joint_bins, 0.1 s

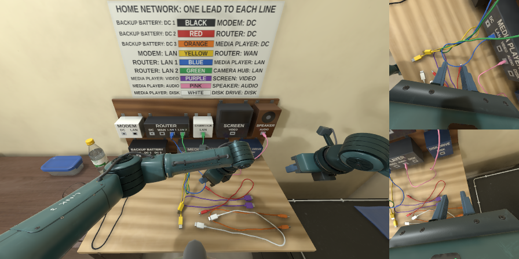R joints 40 84 -42 130 63 -70 48, 424 -343 217, 50 0 -87, 0 -100 0, 30. L joints 68 -7 -83 78 44 -116 130, 450 -41 141, 30 40 -87, 80 -59 0, 32. Torso joints 493. Base. Head 0 34. Camera 118 0 589, 83 0 -56, 0 -100 0

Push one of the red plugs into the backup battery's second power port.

127 128 128 128 127 129 128 69 127 125 123 122 134 129 144 74 129 128 128 128 128 128
